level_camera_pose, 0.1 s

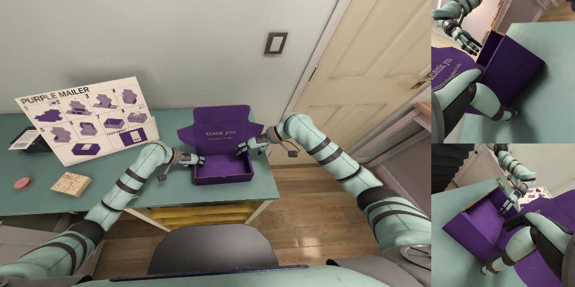R 138 488 330, -12 98 12, -99 -12 -4, 81, tips 13 -7 104, 18 86 105, 3 87 105. L -86 563 316, 13 96 24, -98 17 -12, 39, tips 13 -14 105, 18 -65 105, 4 -66 105. Base. Head -3 49. Camera 581, 0 79 61, 100 0 0
R534622333488598512401488496081t500500500i500500500m500500500 L479641329513596524402517488039t500500500i500500500m500500500 B500500500 E500500

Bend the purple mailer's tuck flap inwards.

R538612331484598510403482513081t500497499i500503499m500502500 L478643329513596524402516488040
